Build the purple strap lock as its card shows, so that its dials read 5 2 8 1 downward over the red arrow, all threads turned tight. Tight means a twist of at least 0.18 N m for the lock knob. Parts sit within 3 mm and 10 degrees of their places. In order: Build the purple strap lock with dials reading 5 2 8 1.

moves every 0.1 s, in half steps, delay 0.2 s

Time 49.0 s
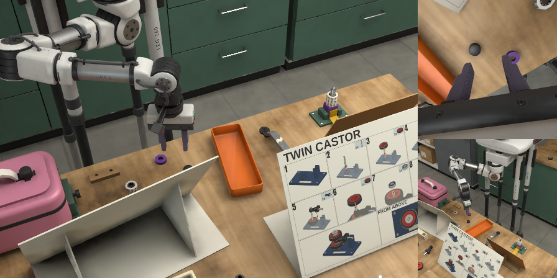C543 R470743498501600500400501505044e384680513

R404552455500504500500e441534548
R433564468498504501500e462536530
R466556482e482528513
R486538493e498516501
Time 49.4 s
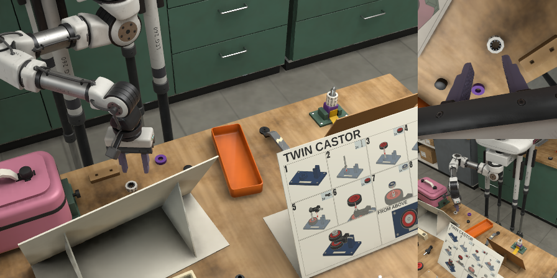C543 R446754487501600500400501509044e365688527

R497516500
R500504500
hold
hold
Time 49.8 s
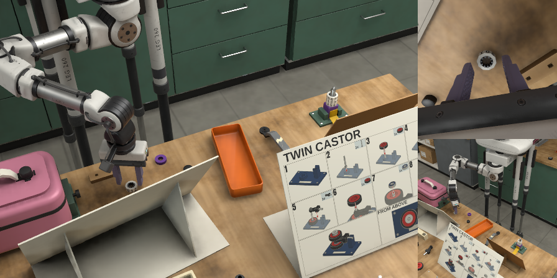C543 R444759486500600500400500509044e364690528

R503510500500502500500
R503520500
R503524500
R500520500500502500460
R500510500500502500460
